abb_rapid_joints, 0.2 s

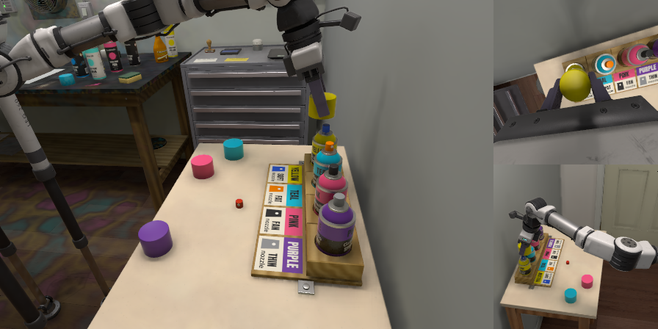R joints -18 105 92 60 85 78 -27, 941 -163 1028, 32 -9 -94, -27 -96 1, 48. Torso joints 628. Camera 766 -722 1248, 3 85 -52, 100 -6 -6
MoveAbsJ [-17.8,104.6,92.3,59.7,84.6,78.0,-27.0], vmax, fine, tool0;
g_MoveTo 47.7;
Set_torso [627.5];

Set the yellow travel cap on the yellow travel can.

MoveAbsJ [-16.5,103.6,92.9,57.0,85.3,77.1,-25.5], vmax, fine, tool0;
g_MoveTo 44.0;
